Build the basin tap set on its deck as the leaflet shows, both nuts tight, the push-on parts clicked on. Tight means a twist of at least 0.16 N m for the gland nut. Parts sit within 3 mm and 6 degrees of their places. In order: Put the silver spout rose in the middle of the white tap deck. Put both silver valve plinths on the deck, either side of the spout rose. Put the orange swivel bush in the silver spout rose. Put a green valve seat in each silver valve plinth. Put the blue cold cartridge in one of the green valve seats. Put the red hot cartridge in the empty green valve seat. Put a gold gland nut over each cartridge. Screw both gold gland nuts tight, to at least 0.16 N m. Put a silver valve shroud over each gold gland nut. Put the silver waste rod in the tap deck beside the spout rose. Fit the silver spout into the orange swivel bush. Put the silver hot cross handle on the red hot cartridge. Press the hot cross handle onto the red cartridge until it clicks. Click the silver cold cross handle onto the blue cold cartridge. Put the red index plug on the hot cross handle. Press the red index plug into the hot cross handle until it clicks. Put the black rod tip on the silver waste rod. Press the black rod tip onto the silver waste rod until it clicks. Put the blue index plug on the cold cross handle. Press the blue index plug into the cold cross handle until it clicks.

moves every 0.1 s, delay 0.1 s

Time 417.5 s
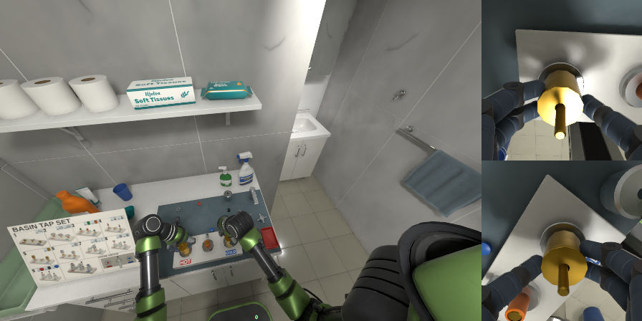C543 R487697326501600500579499439032t500476644i512525646m488525646e554661251 L436696317499600500599501514032t500525644i512476646m488476646e444661234

Rt500526489i500478492m500478492 Lt500477491i500516494m500518494
R501498499501499501500t500513496i500489497m500489497 L499498498500499500500t500489497i500508498m500509498
R501497498t500499500i500500501m500500501 L500498498500498500500t500501500i500500501m500500501
R502496498500486501500t500498500i500501500m500501500 L500498498500486500500t500502500i500499500m500498500
R502497498500469500500t500498500i500503500m500503500 L500498499500468500500t500502500i500497500m500497500
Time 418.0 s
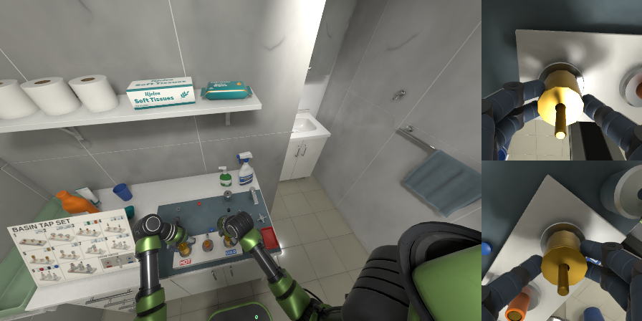C543 R487696326500600501580500439035t500474644i512526647m488526647e554661251 L436696317499600500599501515035t500527645i512475646m488475647e444661234

R501498499500452500500t500497499i500503499m500504499 L500499499500452500500t500503499i500496499m500496499
R501500499500442500500t500497500i500504500 L500499499500443500500t500504500i500494500m500495500
R500500499500438500500m500503500 L500500500501440500500t500505500
R500500499501437500500t500499500 L501500500501439500500t500503501m500497500
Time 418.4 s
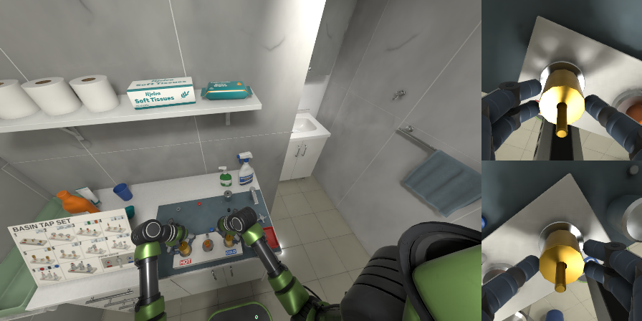C543 R487696326500600500599500485042t500470644i512530646m488529646e551661256 L435696317499600499580501560043t500531644i512471646m488470646e446661226

R499499500501437500500 L501500500501438501500
R500499500500438500500t500499500i500501500m500501500 L501499499501438501500
R500499499500450500500t500498501 L500498500502450501500
R500499499499468501500i500501500m500501500 L501498500502469500500
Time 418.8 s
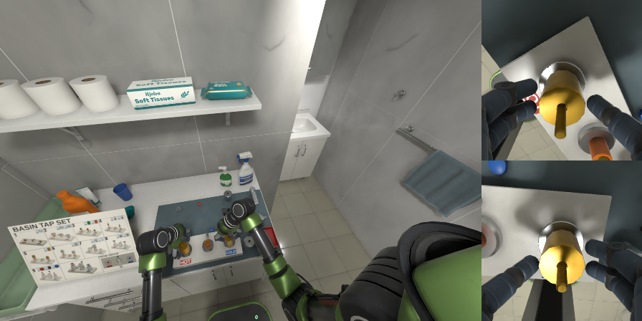C543 R487696326500600501590499544044t500469644i512531646m488530646e547661262 L435696317499600498532502595048t500533645i512469646m488468646e447660219

L501499500502486500500
L501499499
hold
hold
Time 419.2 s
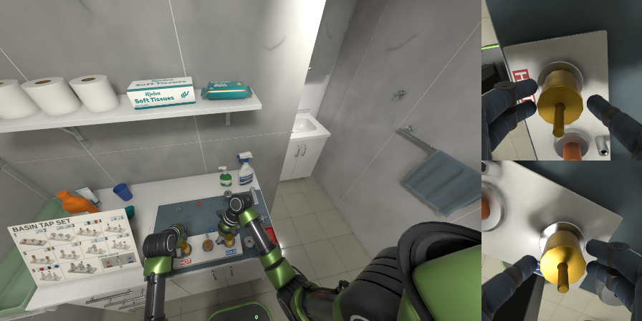C543 R487696326499600500574501567047t500468645i512531646m488531646e545660267 L435696317500600500505500600048t500533645i512469646m488468646e447660216

R500500499500501499500t500504500i500495500m500496500 L501500498500501500500t500495500i500504500m500505500
R500500500500505499500 L500500498500505499500
R500500500501521499500t500504500m500496500 L500500498499521499500t500495500i500504500
R500500500501539499500t500504500i500496500m500496500 L500499498499538500500t500495500i500504500m500505500
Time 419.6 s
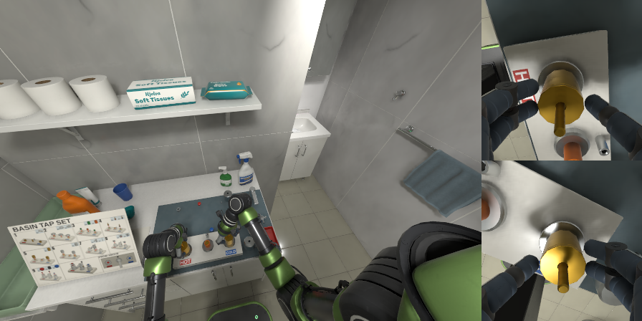C543 R487696326500600500576500565040t500471645i512528646m488528646e545660266 L435696317500600500508500600041t500529645i512472646m488472646e447660216

R501500499500554500500t500500501i500500501m500500501 L501499498500553500500t500499500i500501500m500501500
R500499499500560501500t500512497i500491498m500491498 L501499498501559500500t500489497i500507498m500507498
R501499499501562501500t500529488i500478493m500478493 L501499499501562499500t500474490i500518494m500518494
R500499499501562501500t500541477i500468486m500468486 L501499499500562499500t500461480i500528489m500528489
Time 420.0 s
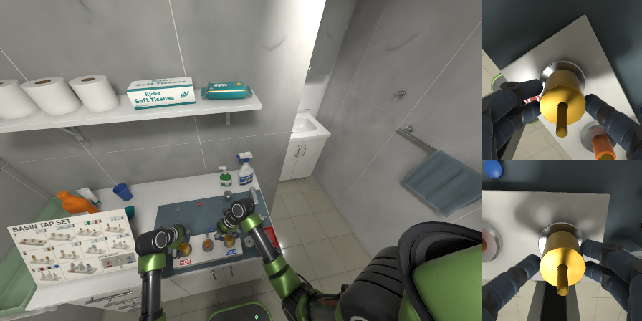C543 R487696326501600500597499523037t500472646i512525647m488526647e548661260 L435696316499600499551501586037t500529646i512474646m488475646e447661220

R500499499501562501500t500535482i500473489m500472489 L500499499500562499500t500462480i500527489m500527489
R500498498501559502500t500533485i500474490 L500498498500559499500t500463481i500528489m500528489
R500498498502543502500t500530487i500476491m500474491 L500498498500544499500t500465483i500527490m500527490
Rt500528488i500477492m500475492
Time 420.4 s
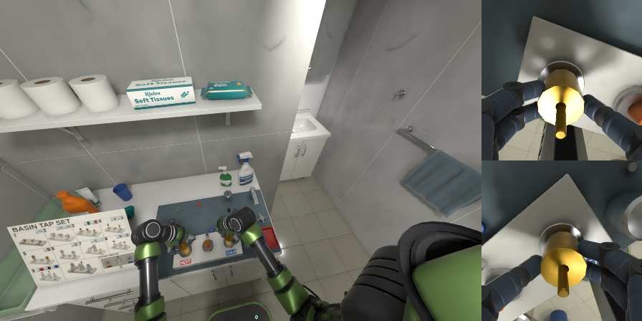C543 R487697326501600499587499450032t500475644i512523646m488525646e554661252 L436697316499600500596501528031t500525644i512476645m488477645e444661232

R500498498501510501500t500527488i500478492m500477492 Lt500466484i500526490m500526490
Rt500526489i500479492 Lt500467484
Rt500525490i500480493m500478493 Lt500468485i500525491m500525491
hold
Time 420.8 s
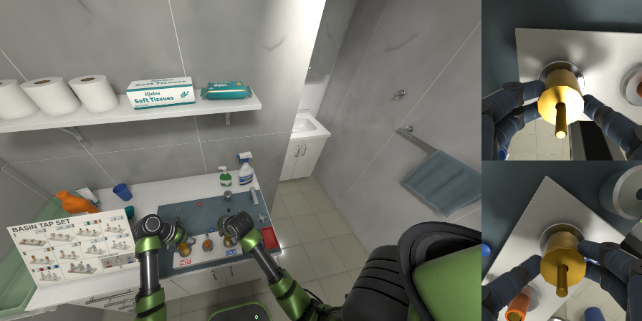C543 R487697326501600500578500438032t500475644i512523646m488525646e554661251 L436697316500600499599500514031t500525644i512476645m488477645e444661234

hold
R499497498501499501500t500513496i500490497m500489497 L500497499501499499500t500483494i500513496m500513496
R499497498500495501500t500501500i500499500m500499500 L500496499501495499500t500501500i500501500m500501500
R499497498500479501500t500499500i500501500m500501500 L500496499501479499500t500501500i500499500m500499500
R500497498500460500500t500498500i500502500m500502500 L500497499501462500500t500502500i500497500m500498500
R500498498500446500500t500497500i500503500m500503500 L500498499500448500500t500503500i500497500m500497500
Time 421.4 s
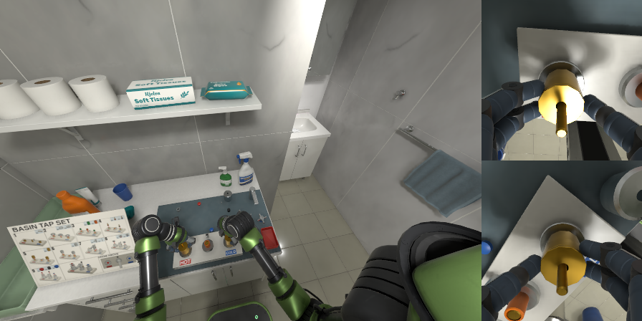C543 R487696326500600500585500447037t500473645i512526647m488527647e554661252 L435696317500600500597500525036t500528644i512475646m488475646e444661231

R500499499501439500500t500496500i500505500m500505500 L500500499500441500500t500503500i500497500m500497500
R500499500501438500500t500495500i500505500 L500500500501439500500
R500500500500437500500t500497500 L500500500501438500500
R500499500500437500500 L501499500501438500500i500498500m500497500
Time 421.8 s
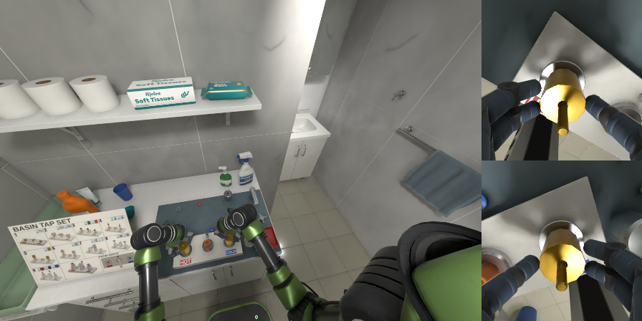C543 R487696326501600501600499509046t500468645i512531647m488531646e549661259 L435696317500600499564501577042t500531644i512472646m488472646e447661222

R500499499500440500500 L501499500501442500500t500501500i500497500
R500499499500456500500 L501498500502458500500t500501501i500497501m500497501
R500499499 L501499500502476500500t500502501
R500499499499490500500
